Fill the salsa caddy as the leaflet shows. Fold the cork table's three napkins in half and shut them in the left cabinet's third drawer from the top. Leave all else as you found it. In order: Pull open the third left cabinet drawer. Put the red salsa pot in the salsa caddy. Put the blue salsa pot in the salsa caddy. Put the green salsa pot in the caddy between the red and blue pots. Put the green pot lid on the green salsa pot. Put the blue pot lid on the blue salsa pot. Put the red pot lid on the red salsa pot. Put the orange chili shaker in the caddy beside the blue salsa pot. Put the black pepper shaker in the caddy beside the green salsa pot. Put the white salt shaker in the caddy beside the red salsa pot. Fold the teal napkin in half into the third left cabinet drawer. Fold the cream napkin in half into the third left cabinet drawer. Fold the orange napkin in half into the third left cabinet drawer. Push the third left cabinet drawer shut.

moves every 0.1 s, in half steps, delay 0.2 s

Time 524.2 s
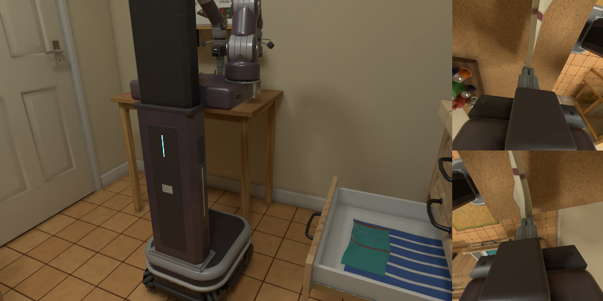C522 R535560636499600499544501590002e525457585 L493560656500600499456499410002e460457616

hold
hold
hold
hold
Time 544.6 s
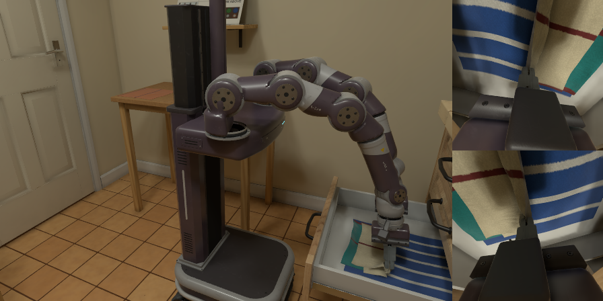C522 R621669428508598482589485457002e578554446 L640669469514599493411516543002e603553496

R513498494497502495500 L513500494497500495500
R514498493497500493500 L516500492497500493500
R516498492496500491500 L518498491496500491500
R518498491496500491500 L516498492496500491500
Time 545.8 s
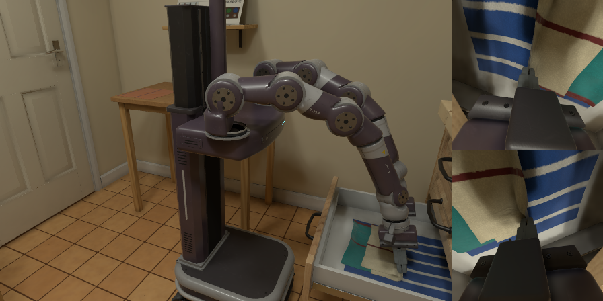C522 R628669424519595476586472458002e577557446 L648670465524596488414527542002e603557497

R505508497499500498500 L505504497
R507510497498500496500 L507506497497500495500
R507508497497500495518 L507506497497500495518
R503504496 L504504498
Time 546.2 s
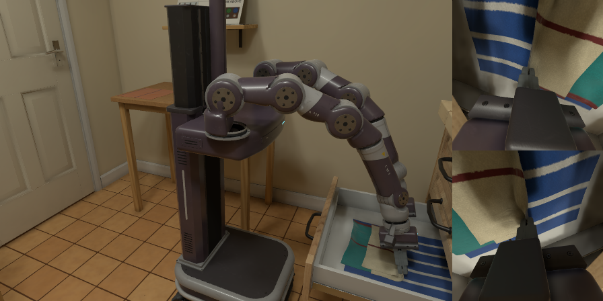C522 R629670424520595476586471458002e577559446 L649671465526596487414529542002e603557497

R504500498
L503498501
R502500499 L503496501
R505496496499500498500 L505492497501500497500
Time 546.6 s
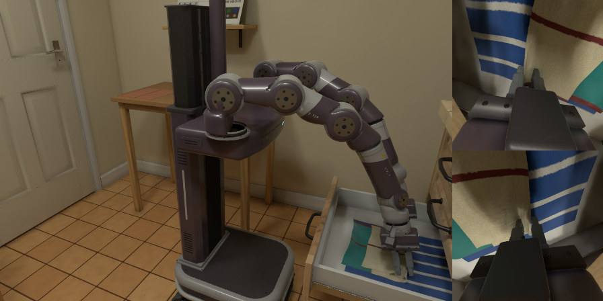C522 R630671423522594475586469458020e577561446 L650672464528595486415531542020e602559497

R508492494498500496500 L508488494500500496500
R511488495497500495500 L510486493497500495500
R511482495 L511482495
R504470498 L503472501499500498500
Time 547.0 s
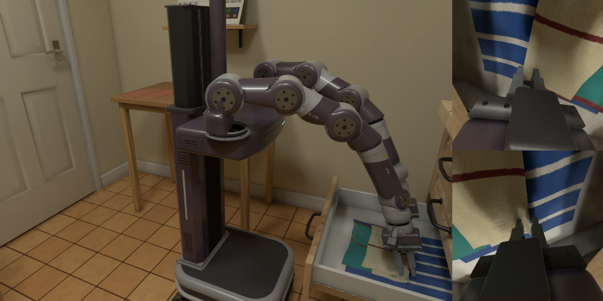C522 R632670422523594475585468458020e577561445 L652670464530594486415533542020e602559497

R495458503 L495460503499500498500
R486448507 L484448508
R478442510 L477440511
R473438513 L473438513501500502500
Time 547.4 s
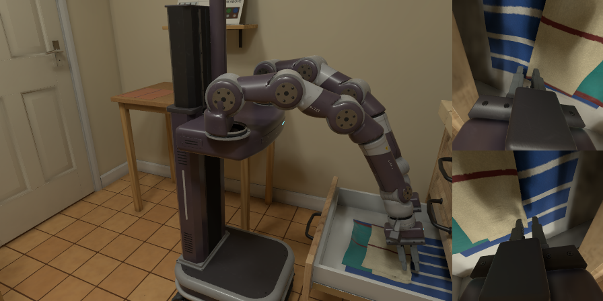C522 R633663422524593474585466459020e577556445 L652664464531594485416535541020e602554497

R473438513 L473438513
R473440513500502504500 L473440513502500504500
R475444512 L475444512
R482464509501500502500 L482466509
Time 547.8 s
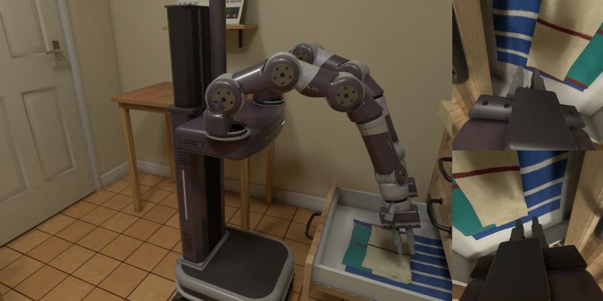C522 R628651424524593474585466458020e575541447 L647651466531594485416534541020e600540498

R491486504 L491486504
hold
L498500501
R496494500501500502504 L496496502500500500504
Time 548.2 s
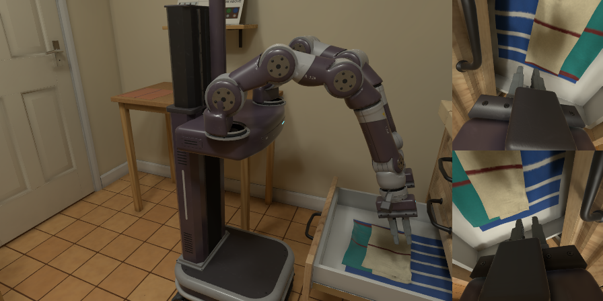C522 R625645426523594474585467458020e574533448 L644645467530594485415533542020e598531499

R488478503504500503500 L489480505502500504500
R479460508506498504506 L478462510503500507506
R468442513512498506500 L468442516506500508500
R461426516514498506507 L460428519507500510507
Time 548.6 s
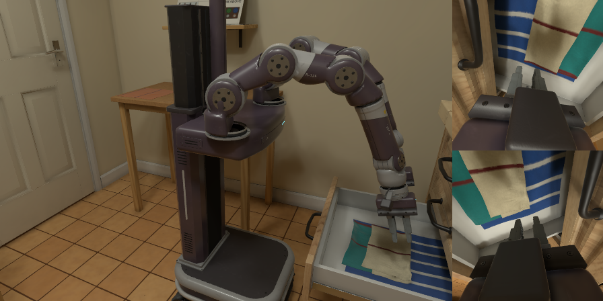C522 R624642426522595476585469458030e574531447 L643643468528595486415531542030e598529499

R456420519517496507500 L455422522507500514500
R452420521517496507507 L453422523507500514507
R453420523514498511500 L453422523507500514500
R451420523512498512506 L451422523508500516506
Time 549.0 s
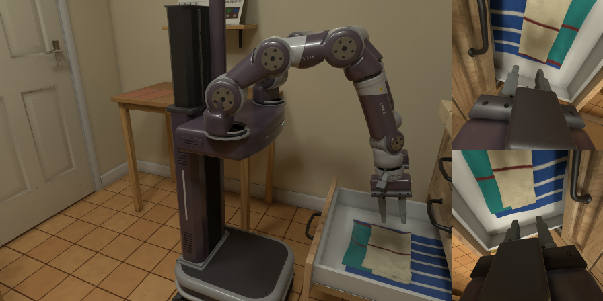C522 R616627430518597486587478457044e571514446 L635628472520597490412522543044e596514500

R450422524511498514500 L451422523508500516500
R450422524510500515507 L450424526508500516507
R450422524508500516500 L450424526508500516500
R451426523507500514503 L451428523507498514503
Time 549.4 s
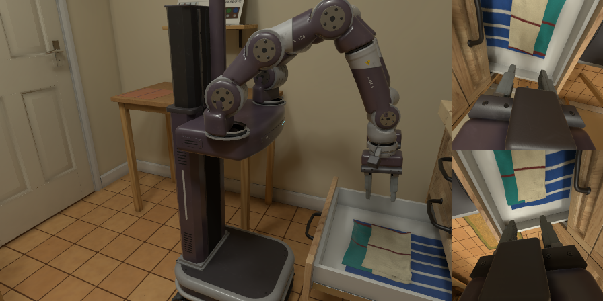C522 R606611434510599495589489457057e563498446 L626612477510599495411511544057e590499505

R459440520506498513500 L459440520506498513500
R469460515504500509500 L471458514504500509500
R484480508501500506500 L484480508503500505500
R495492504 L495492503
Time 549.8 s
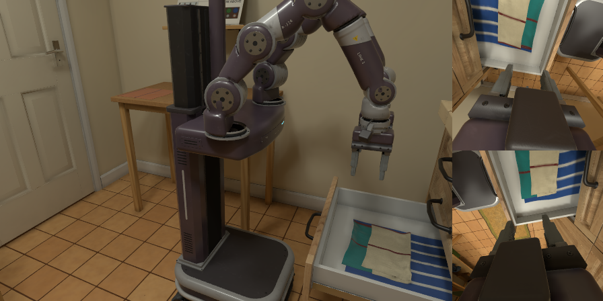C522 R596597439502600499590498457060e553487448 L617598481501600499410502543060e582488510

R499498503501500502500
R498498501
hold
hold
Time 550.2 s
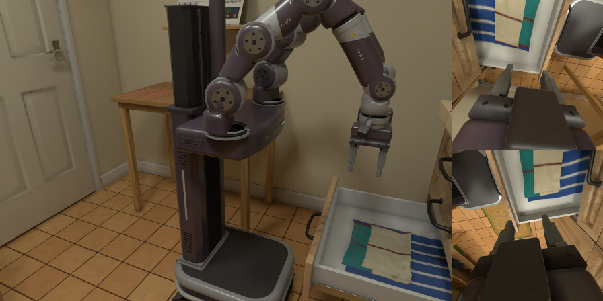C522 R595596440499600500590500456060e552485449 L616597482500600500410500543060e581486511

R500490500e504490498 L498490501e504492498
R500474500e504476498 L498474501e504476498
R498458501e502460499 L498458501e504460498
R496448502e500452500 L498450501e500454500
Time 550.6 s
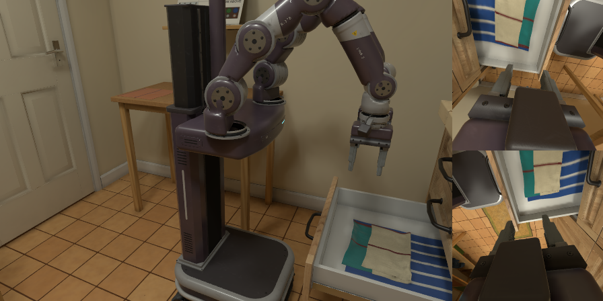C522 R596594440499600500590500456060e552485449 L616595482500600500410500543060e581486511

R498440501e498448501 L498440501e498448501
R498444501e498450501 L498442501e498450501
R498450501e500454500 L498450501e500454500
R498456501e502458499 L498456501e502458499
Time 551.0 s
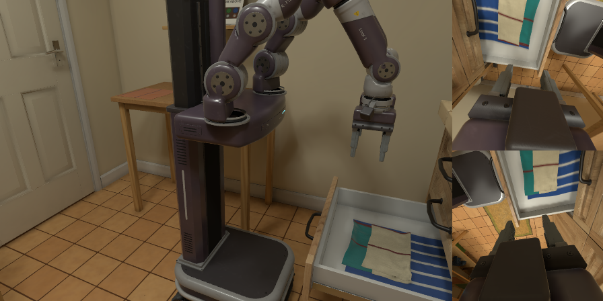C522 R595583440500600500590500456060e551475449 L616584482500600500410500543060e581476512

R498460501e504460498 L500458500e504460498
R498468501e508466498 L498468501e506466495
Re508482498
hold
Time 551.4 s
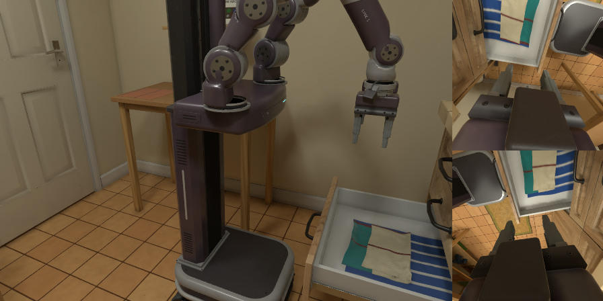C522 R595574440499600500590500456060e551465449 L616575482500600500410500543060e580466512

hold
hold
hold
B499500500
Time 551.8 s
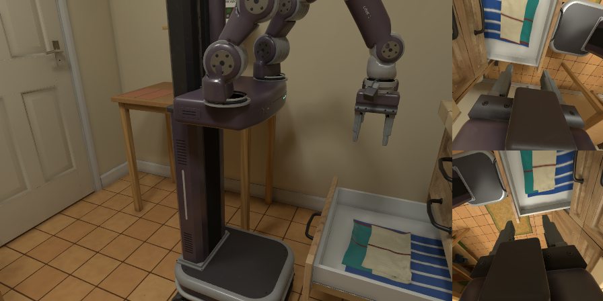C522 R595573440499600500590501456060e552463449 L616575482500600500410500543060e581464511

B492497504
B480491511
B466485518
B454481523
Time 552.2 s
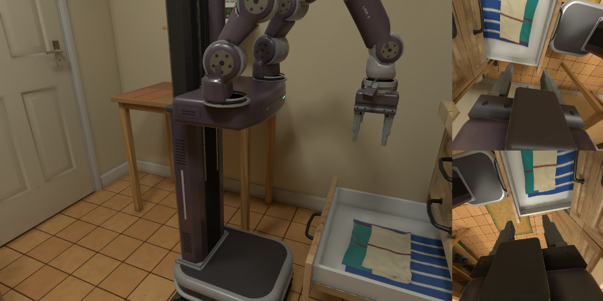C522 R595574440499600500590501457060e551463449 L614575483499600500409499542060e580464512

B447478527
B446477528
L504500499 B450478526
B458482522
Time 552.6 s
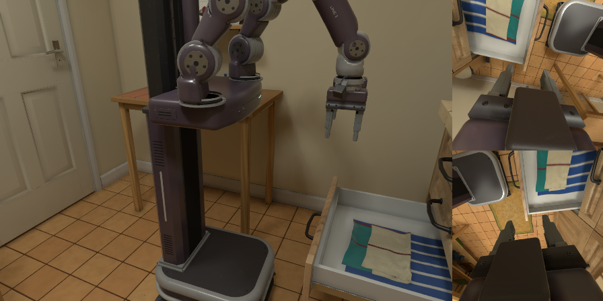C522 R576573448500600500593500464060e535462453 L593574491500600500407500536060e560463517

B469487516
B484493509
B495498505
B499502507
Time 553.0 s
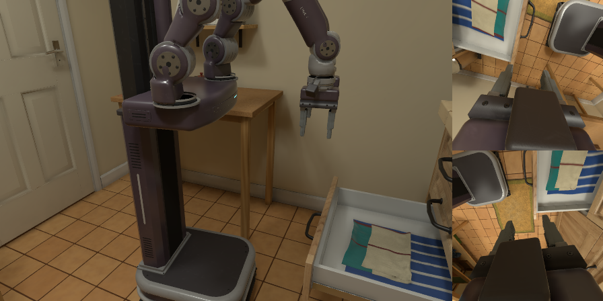C522 R562573452500600500595500469060e520463455 L576574496500600500405500531060e540464521

B497505514
B495507523
B493509531
B491511538
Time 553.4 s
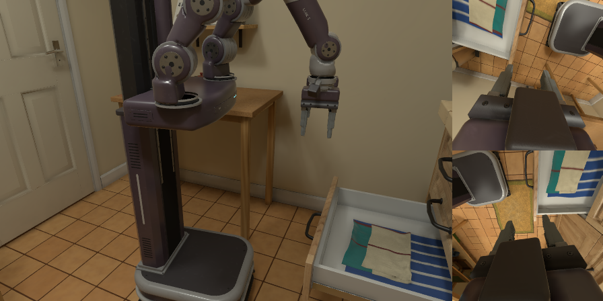C522 R564574456499600500596501472060e519463457 L577575501499600500404499528060e538464523

B489514544
B487515551
B486517557
B485518562
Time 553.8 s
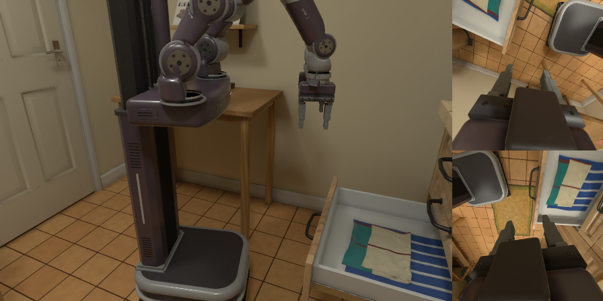C522 R567573474499600500599501483060e522463469 L574574520500600500401500516060e534464537

B483520568
B482520573
B481522577
B480523580
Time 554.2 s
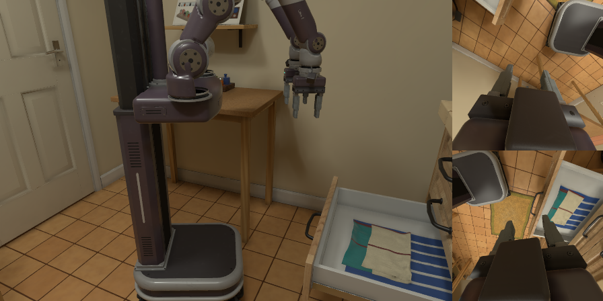C522 R567573503499600500600501502060e524463488 L566574549500600500400500497060e523464557

B479524582
B479524585
B478524586
B478524586
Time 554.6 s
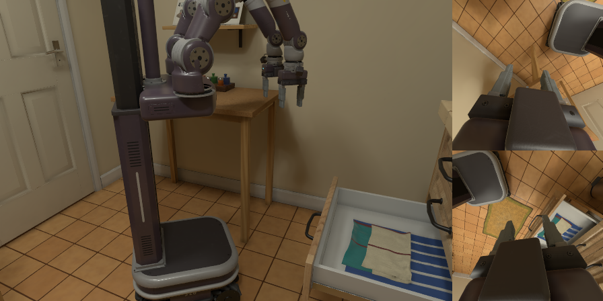C522 R560573538499600500597501526060e521463513 L548574583500600500403500474060e505464580

B478524586
B479524586
B479524584
B480524582
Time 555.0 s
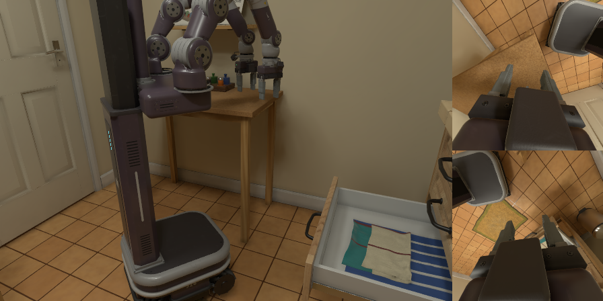C522 R543573573500600499587501549060e512463539 L520574614500600500413500450060e479464600

B480523579
B481521575
B482520571
B484519566
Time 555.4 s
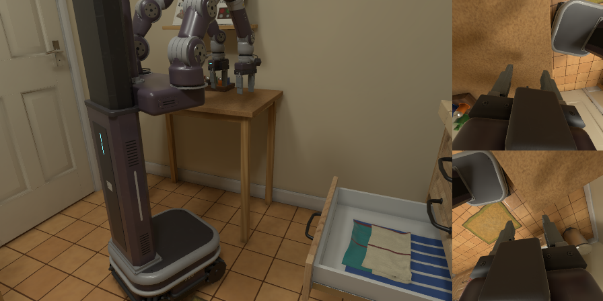C522 R520573601500600499573501569060e497463561 L487574635500600500427500431060e451464612

B485518561
B487516555
B488514548
B490512542
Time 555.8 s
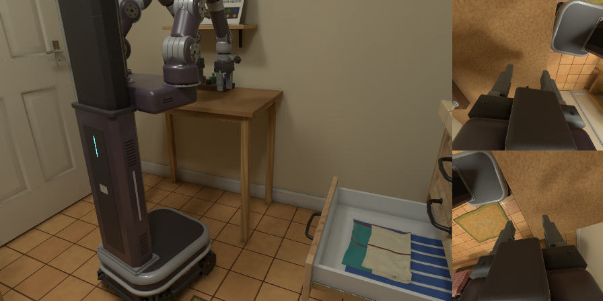C522 R494573620500600499557501582060e478463579 L456574647500600500443500418060e421464617

B491510535
B493508528
B495506521
B498504513
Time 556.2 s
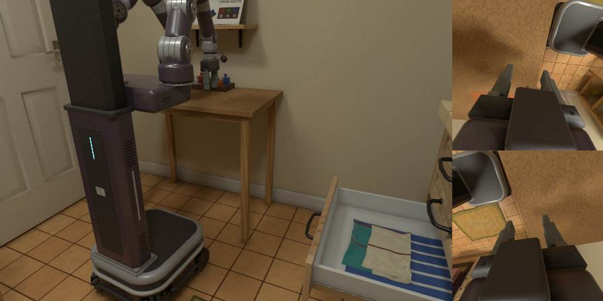C522 R481573627500600499548501587060e470463584 L440574650500600500452500412060e410464617

B499502505
B501506501
B502516500
B504529500
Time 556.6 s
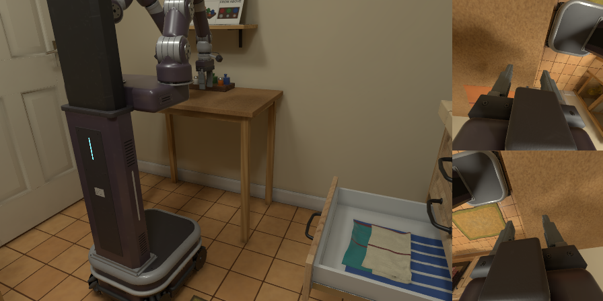C522 R476573630500600499546501589060e466463586 L435574651500600500455500411060e405464617

B505541499
B507550499
B508557500
B509562500
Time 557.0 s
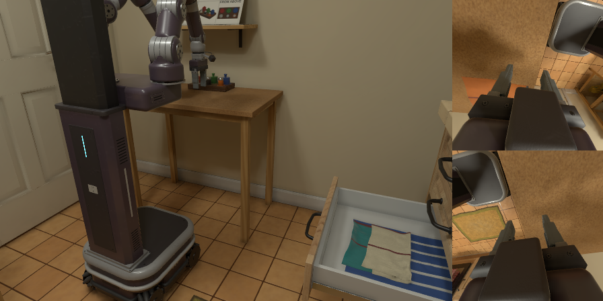C522 R466573637500600500546500589060e457463592 L424574658500600500455500411060e395464623

B509565500
B509566500
B509565500
B508561500
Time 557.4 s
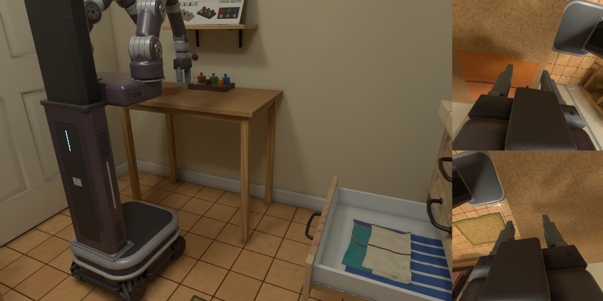C522 R444573652500600499546501589060e436463607 L402574674500600500455500411060e375464638

B507554500
B506545500
B505535500
B504524500
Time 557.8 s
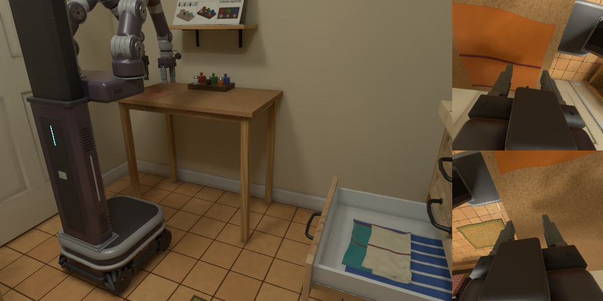C522 R422573667500600499546501589060e415463622 L381574688500600500455500411060e353464652

B502512500
B505507500
B515511500
B528521500
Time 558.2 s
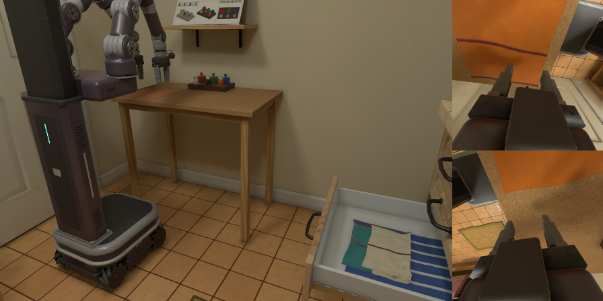C522 R415573672500600499546501589060e406463628 L374574693500600500455500411060e344464659

B536529500
B538531500
B534527501
B523518501
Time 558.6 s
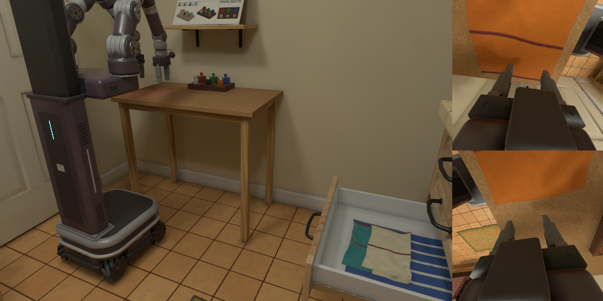C522 R413573687500600499546500589060e403463641 L371574708500600500455500411060e342464671

B510508500
hold
hold
hold
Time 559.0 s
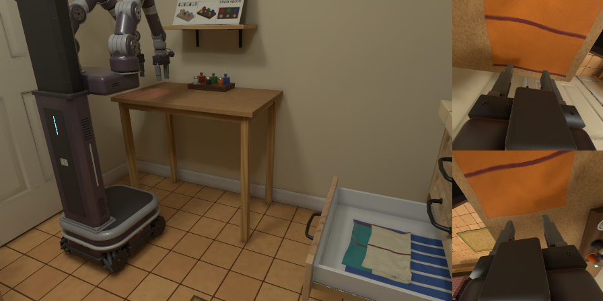C522 R411573697500600499546501589060e400462653 L369575719500600500455500411060e339463684

hold
hold
hold
hold
